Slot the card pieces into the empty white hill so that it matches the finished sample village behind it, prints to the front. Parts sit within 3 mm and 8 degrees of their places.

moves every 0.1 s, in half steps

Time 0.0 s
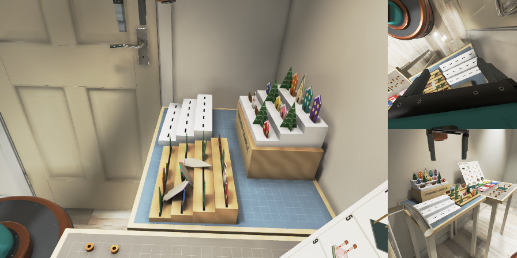C532 R456538458500600500532500595110

R497498499
E504490
E514467
E525441
E531426
E527434
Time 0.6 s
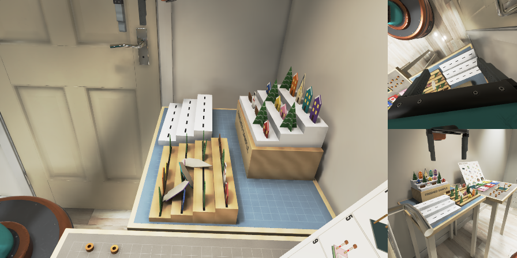C532 R456538458500600500532500595110

hold
hold
hold
hold
hold
hold
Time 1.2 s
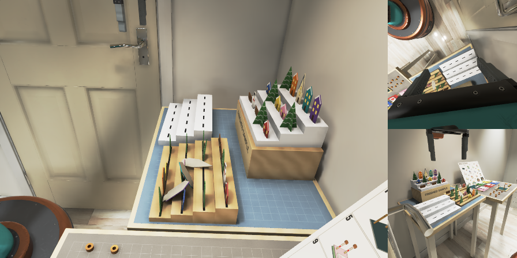C532 R456538458500600500532500595110

hold
R514504468500498500500
R533512434500496500500
R555522395500492500500
R568528373500490500500
R576532361499486498500
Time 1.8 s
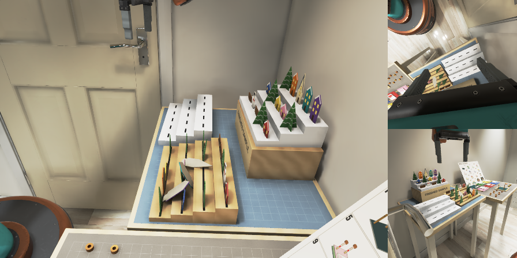C532 R463541444499600500529500596110

R576532356499484498500
R576534354499482498500
R577532355500482498500
R578534354500482498500
R578534355500482498500
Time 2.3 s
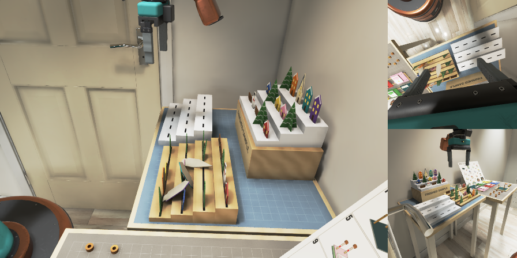C532 R480549415499600501517499599110

R579534353498482498500
R578532354498484498500
R576532356498486498500
R572536365498488498500
R557540394498490498500
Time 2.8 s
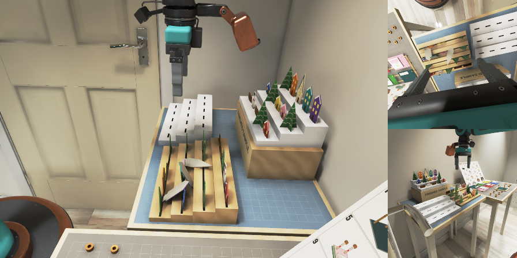C532 R496556385500600501505499600110

R538540426
R519528461
R505512482
hold
hold
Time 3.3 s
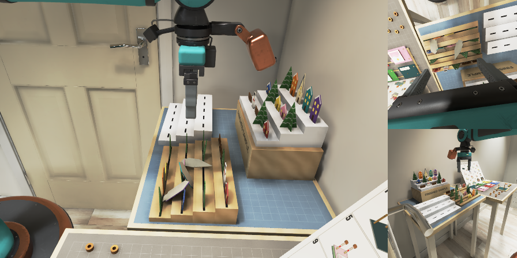C532 R502562376500600500503500600110

hold
hold
hold
R496496498
hold
R496494498
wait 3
E500502
E500517
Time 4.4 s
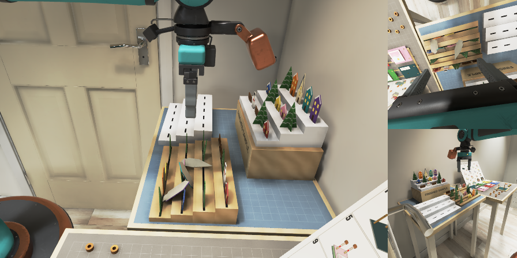C532 R502562375500600500503500600110

E500545
E500581
E500614
E500636
E500643
